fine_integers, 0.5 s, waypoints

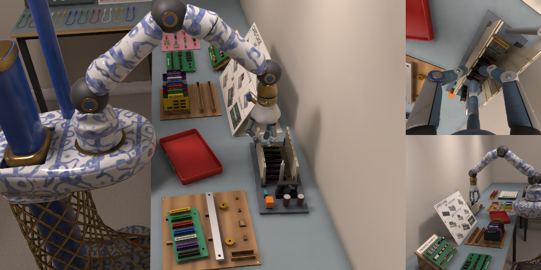R 583 -20 123, -1 0 -100, 100 -8 -1, 25, tips 0 -21 147, 18 11 146, -18 11 146. Base. Camera 320 -1063 1003, 5 78 -63, 100 -9 -3
58258,-2040,12335,-23061,-21246,46,2521,0,-2064,14656,1766,1065,14640,-1766,1051,14636,0,0,0

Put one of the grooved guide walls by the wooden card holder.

58275,-2018,10919,-23049,-21297,20,2308,0,-1864,14656,1717,1027,14596,-1666,951,14636,2,1,0
